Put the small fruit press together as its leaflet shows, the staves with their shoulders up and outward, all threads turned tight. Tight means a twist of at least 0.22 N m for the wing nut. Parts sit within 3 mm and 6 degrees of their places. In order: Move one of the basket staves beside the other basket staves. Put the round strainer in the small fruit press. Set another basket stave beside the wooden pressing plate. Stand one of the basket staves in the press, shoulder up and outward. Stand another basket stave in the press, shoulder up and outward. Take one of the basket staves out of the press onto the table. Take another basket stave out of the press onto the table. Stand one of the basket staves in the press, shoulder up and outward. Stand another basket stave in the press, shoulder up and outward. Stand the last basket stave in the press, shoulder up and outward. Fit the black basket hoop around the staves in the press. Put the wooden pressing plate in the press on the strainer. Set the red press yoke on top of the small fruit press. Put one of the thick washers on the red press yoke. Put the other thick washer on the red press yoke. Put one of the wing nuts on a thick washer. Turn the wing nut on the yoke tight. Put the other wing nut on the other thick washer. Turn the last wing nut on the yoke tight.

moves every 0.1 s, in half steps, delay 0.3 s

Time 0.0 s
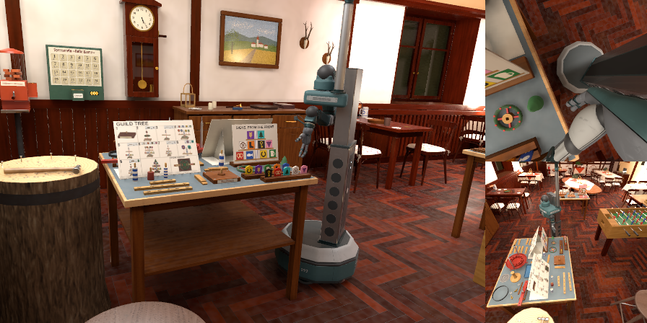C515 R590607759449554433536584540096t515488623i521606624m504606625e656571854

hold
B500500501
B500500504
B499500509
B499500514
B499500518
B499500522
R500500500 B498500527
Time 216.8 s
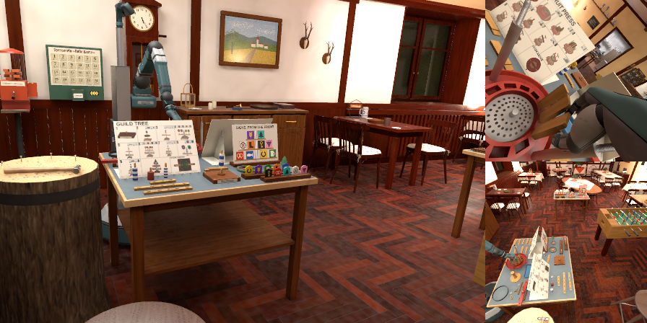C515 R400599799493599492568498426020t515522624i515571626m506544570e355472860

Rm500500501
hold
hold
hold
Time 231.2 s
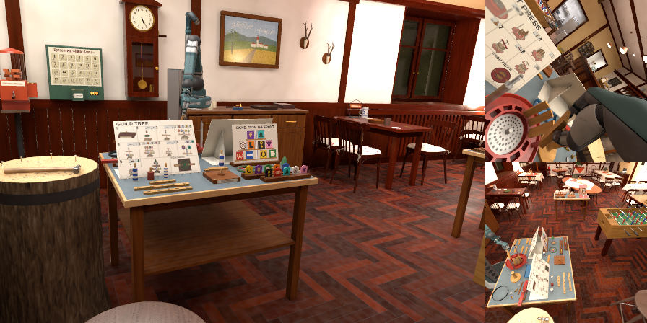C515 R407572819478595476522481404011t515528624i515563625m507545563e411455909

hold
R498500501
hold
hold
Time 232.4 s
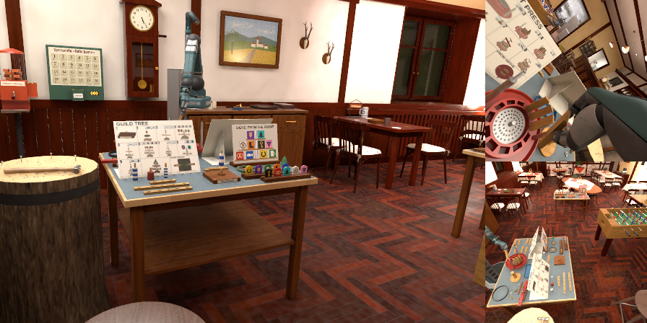C515 R408571829478595480523485404012t516527624i515564626m507545563e412451918

R512502556508500498500t501516496i502483495
R508500530t501514496i502486495
R503500510t501512497i502488496
Rt501509498i502491497
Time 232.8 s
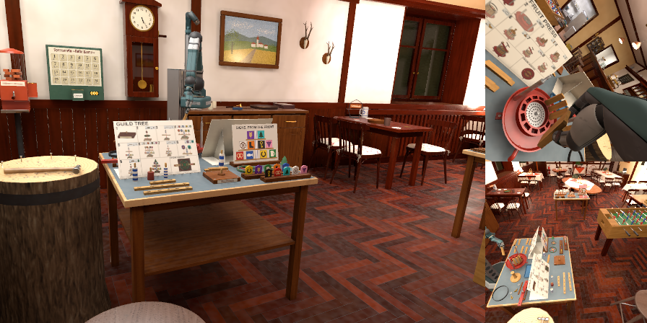C515 R412572847479597488524493403011t516527624i515563626m507545563e413447928

R500500500502500499500
hold
hold
B500500501
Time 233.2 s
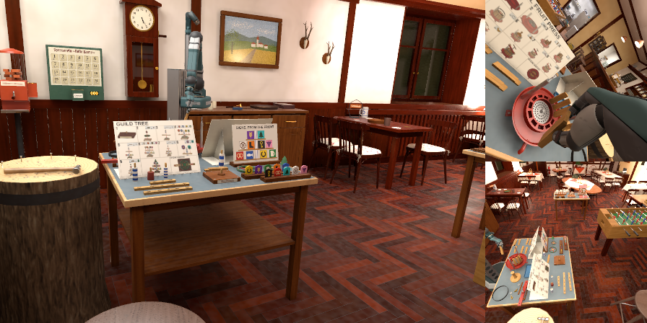C515 R412572850480597489524494403012t516527624i515563625m507545563e413446929

B500500507
B500500519
R502500499 B500500533
B500500546
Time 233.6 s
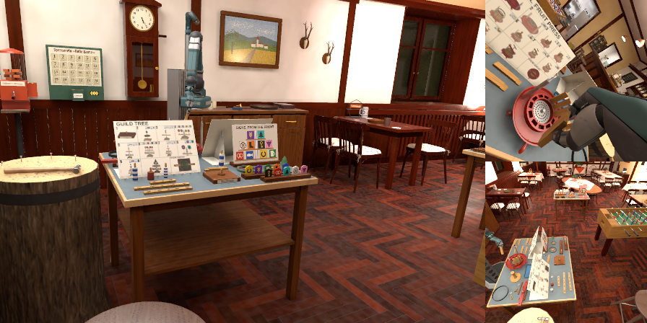C515 R412572850480597489524494403012t516527624i516563625m507545563e414446929

B500500556
R501500502 B500500565
B500500571
B500500574
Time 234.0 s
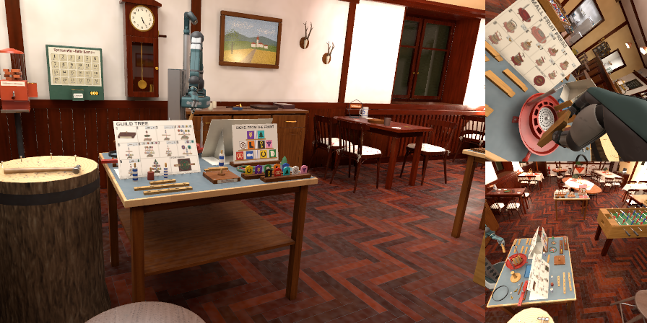C515 R424572852481597487535494406012t516527624i516563625m507545563e417446931

B500500575
B500500573
B500500569
B500500562
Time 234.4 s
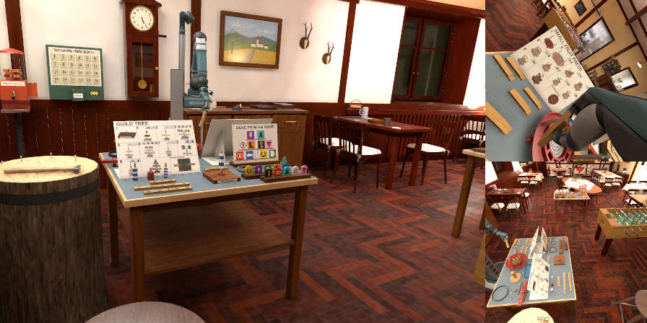C515 R445572860484597484554494416012t516527624i516563625m507545563e422446935

B500500553
B500500541
B500500528
R499500498 B500500514
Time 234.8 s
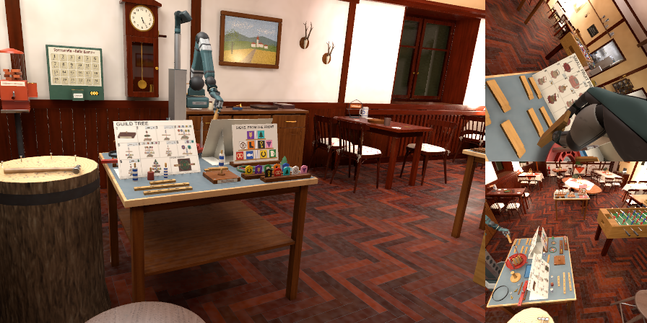C515 R463572871488597481569494428012t516527624i516563625m507545563e425446940

B495500504
B485500499
B477500499
B478500499
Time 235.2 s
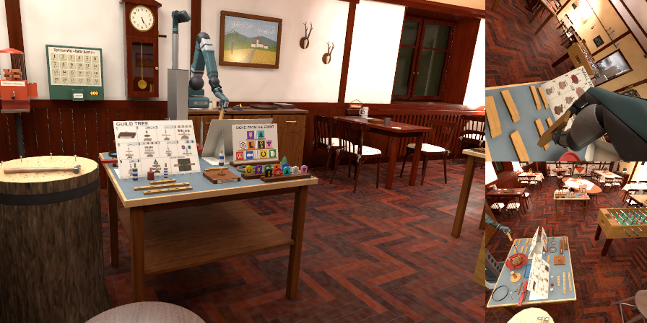C515 R469572875489597480574494433012t516527624i516563625m507545563e425446941

B488500498
B497500492
B501500480
B501500465
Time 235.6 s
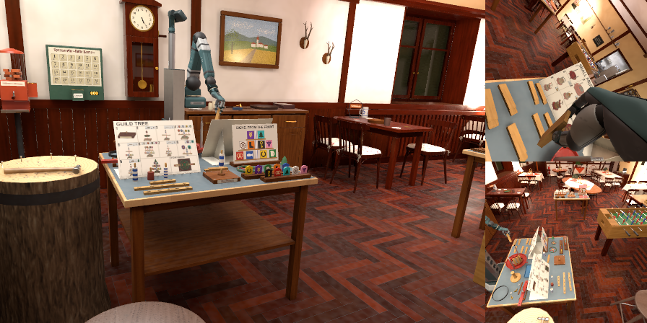C515 R461572871490597480574494433012t516527624i516563625m507545563e418446937

R495498498500500500500 B500500452
B500500442
R500500500 B500500434
B500500428
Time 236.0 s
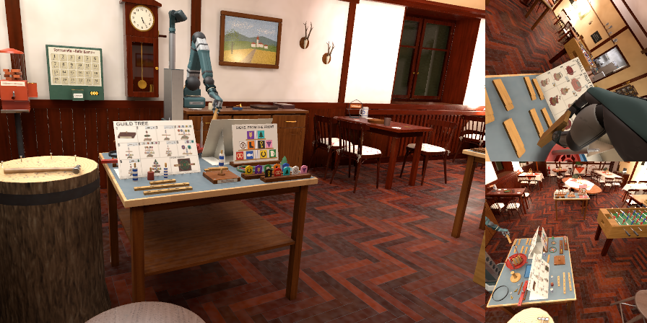C515 R455572866488597481569494428012t516527624i516563625m507545563e417446935

R499500498 B500500425
B500500424
B500500426
B500500432
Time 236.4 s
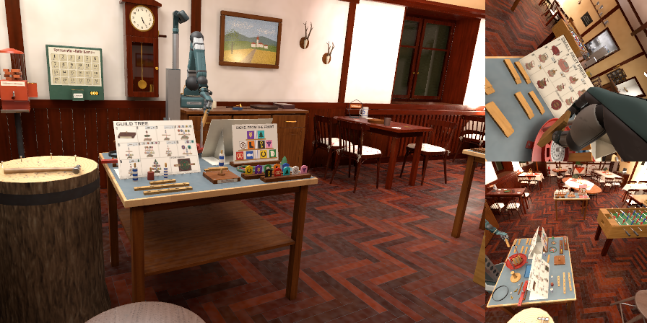C515 R437572855484597484553495416012t516527624i516563625m507545563e413446930

B500500440
B500500450
B500500461
R500500500 B500500474
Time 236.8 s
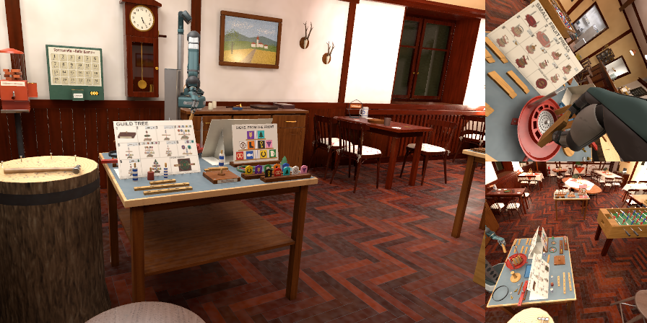C515 R416572848481597487534495406012t516527624i516563625m507545563e408446926

B500500488
hold
R501500502
hold
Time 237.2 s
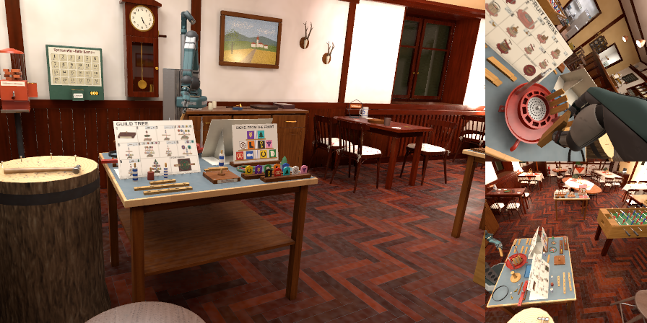C515 R405572846480597489524495403012t516527624i516563625m507545563e406446925

hold
hold
R504514480497500499500
R510530462496500497500
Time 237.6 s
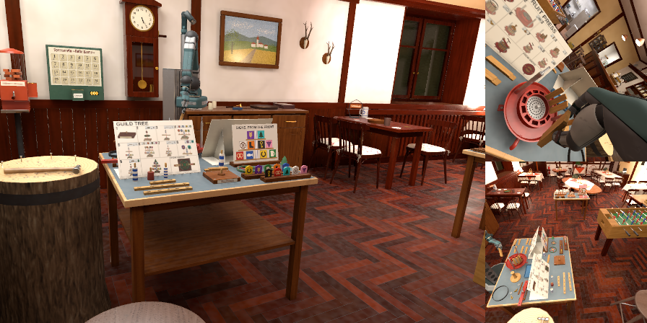C515 R405572846480597489524494403012t516527624i516563625m507545563e406446925

R515540448496502496500
R516542446493502495500t502510497i501490497
R516542447491500495500t502512497i501488497
R516542447493500495500t502514496i501486496
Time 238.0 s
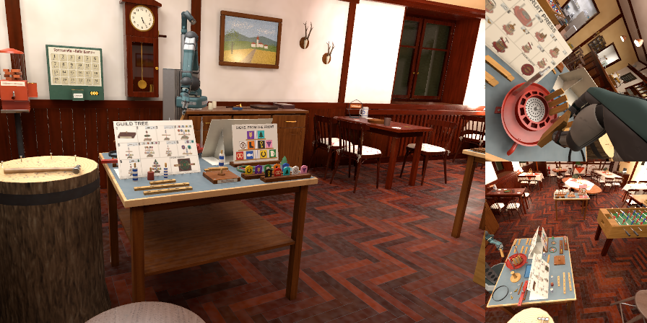C515 R406576840481597488524493403012t516527624i516563625m507545563e406450915

R518542446493500495500t501516496i502484495
R518542446493500495500t501518495i503482494
R518540451493500495500t501520494i503481493
R518538455494500496500
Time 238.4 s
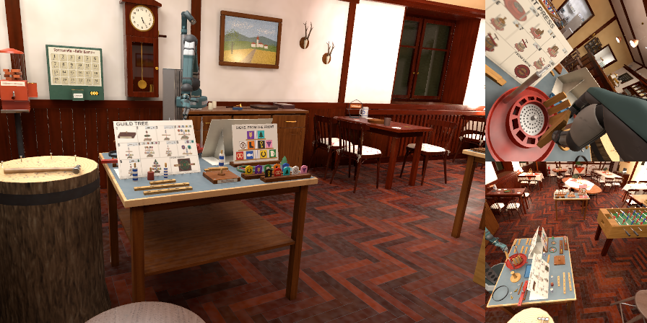C515 R410585829484597484523487403011t517527624i515563626m507545563e408458900

R511538468
R503538483497500499500
R497534495t501516495i503484494
R496530500t500510498i501489497
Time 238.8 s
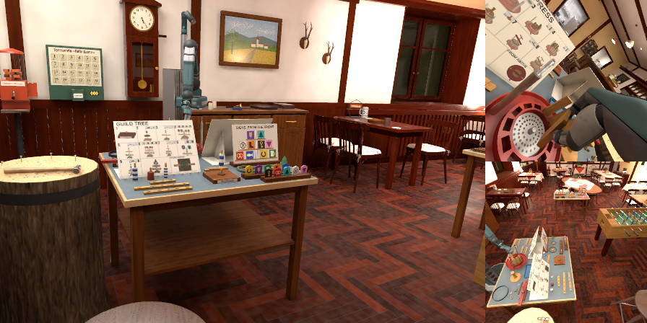C515 R414594818487597480522483404011t517528624i515563625m507545563e409467890

R498518501t500508498i501491498
R497506499498500501500
R484500499499500503500t501511497i502489497
R471496496498502505500t500513497i502487496
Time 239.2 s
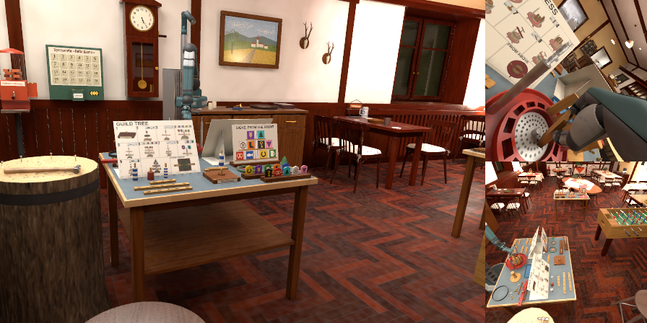C515 R413601817487597479522482404011t516527624i515563625m507545563e409472885

R463494494499502507500t500510498i502488497
R462494494499502507500t500508498i501491497
R466494494499502507500
R471494496
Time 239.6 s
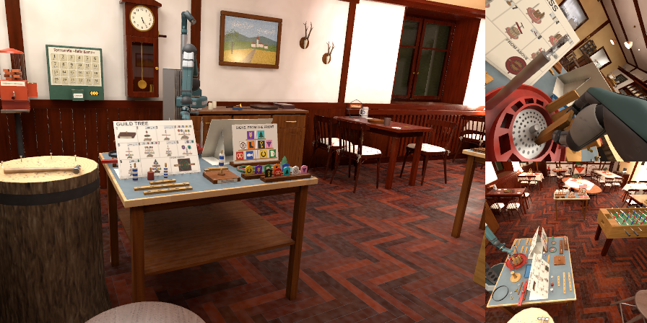C515 R409601816485596478522481404011t516528624i515563626m507545563e407472885

R483482497499500503500
R494470501i501492498
R496464502t500509498
R496464502501500502500
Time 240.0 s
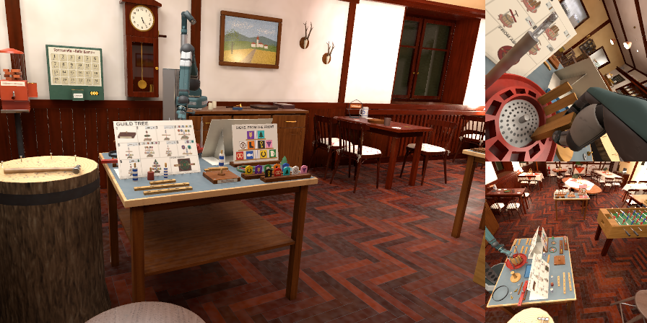C515 R403599815481596478521482404011t516527624i515562625m507545563e404471886

R494470501
R492478502
R494488501
R496492500498500501500
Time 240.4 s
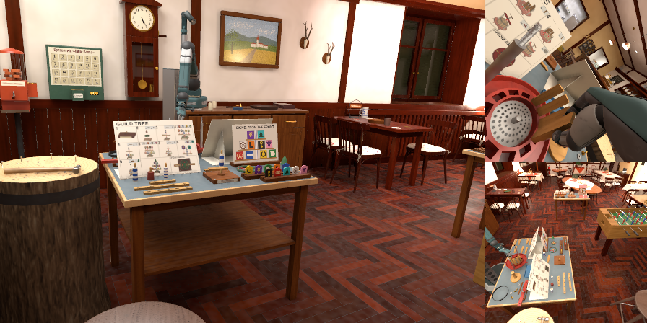C515 R402592815480595477522482404011t516527624i515563625m507545563e404466891

hold
hold
hold
hold
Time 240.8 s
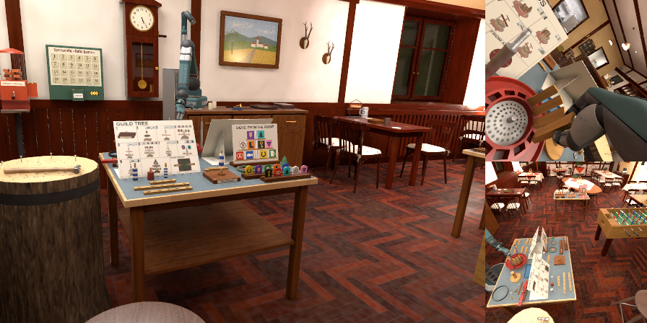C515 R401589815479595477522481404011t515528624i515563625m507545563e404464893

hold
R501512497
R501522493
R502526490
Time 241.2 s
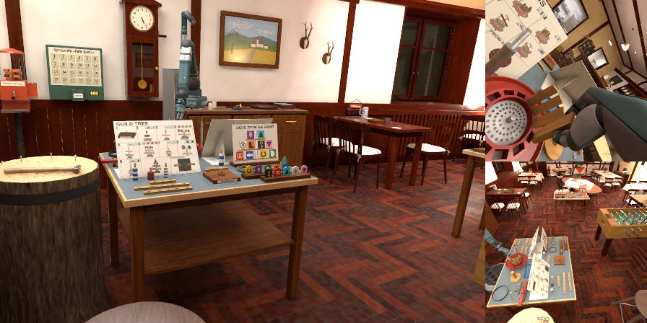C515 R401589815479595477522481404010t515528624i515563625m507545563e404464893

R502524490
R500518491
R496512493
R497506495
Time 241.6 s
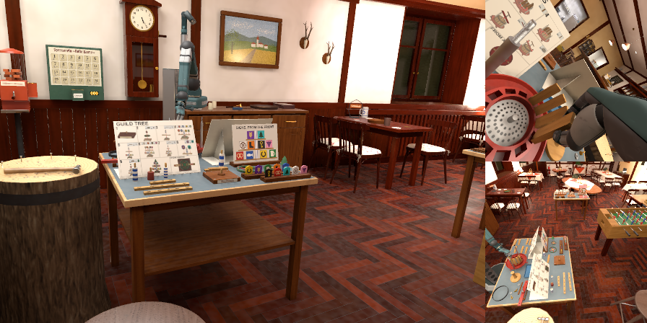C515 R401594814479595477522481404010t515529624i515562625m507545563e404468888

hold
R502500508
R504500513
R504502509
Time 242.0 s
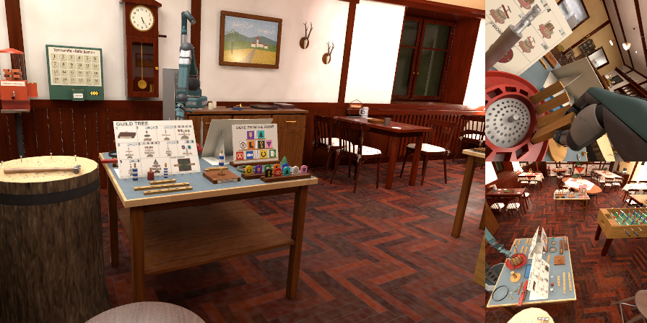C515 R401596812479595477522481404009t515529624i515562625m507545563e404470887

R501506502
R500508500
R497506499
R490504494504500503500
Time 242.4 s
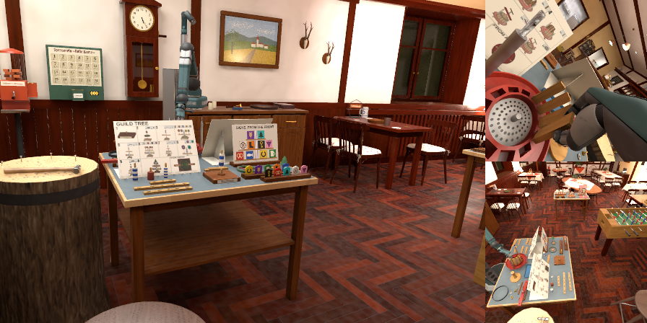C515 R401596814479595477522481404009t515529624i515562625m507545563e404470887

R481504489506502504500
R477506485510502502500
R480506483513500503500
R486504485510500502500
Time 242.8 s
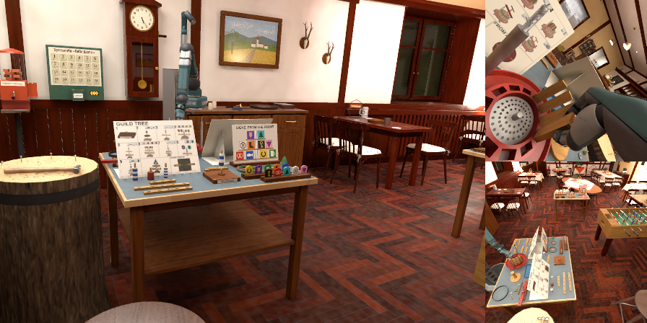C515 R400598813478595478522483404009t516529624i515562625m507545563e403471886

R488502490507500501500t501509498i502491498
R492500493t501511497i502489497
R494500496503500501500t500513496i502487496
hold
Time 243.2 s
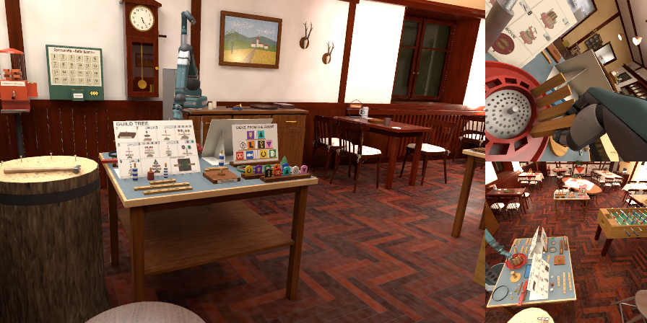C515 R397599810477596485522490403010t516528624i515562625m507545563e402472885

R497500499
hold
hold
R498500496504500500500
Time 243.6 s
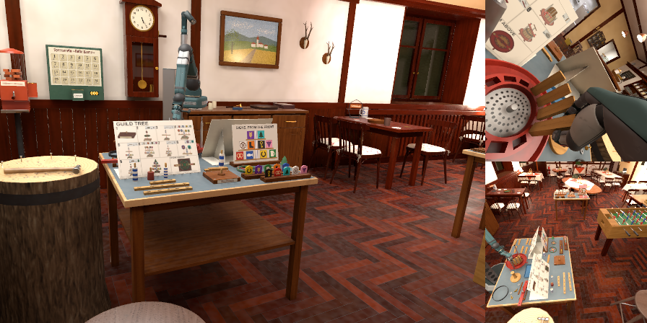C515 R396599809477596487522492403011t517528624i516562626m507545563e402472885

R498500492509500500500
R498500492509500500500
R497502495506500499500t499511497i501490497
R496502493504500500500t500504499i501497499
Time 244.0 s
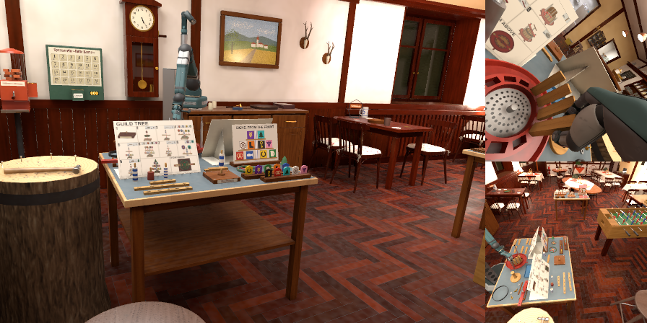C515 R396599809477597490522495403012t517527624i516562626m507545563e402472885

Rt500499500i500502500
Rt500498500i500505500
Rt500497500i500507500
Rt499497499i500512500m500498504
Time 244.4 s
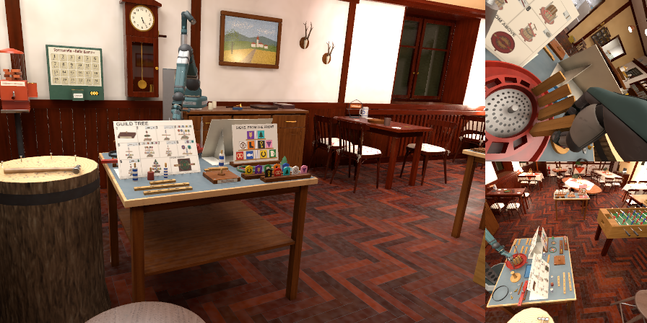C515 R396599808478597493521498402013t517525624i516561625m507545562e402473885

Ri500514501m500499508
Rt498499500i499516501m500499506
Rt499502500i500517501m499500507
Ri499518501m499500505
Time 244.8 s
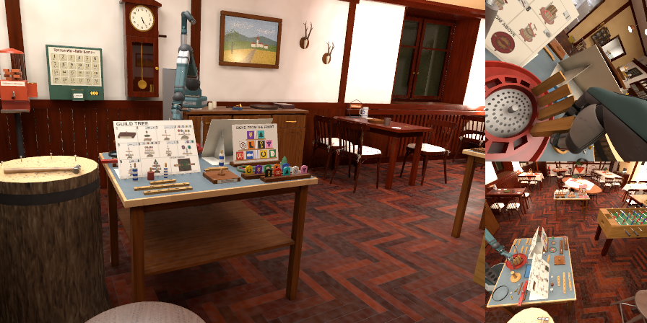C515 R396599809478597493521497402017t516520624i516561624m507544564e402472885

Rt500503500i500519501
Ri500519501
Ri500520501m500501501
Ri500520500
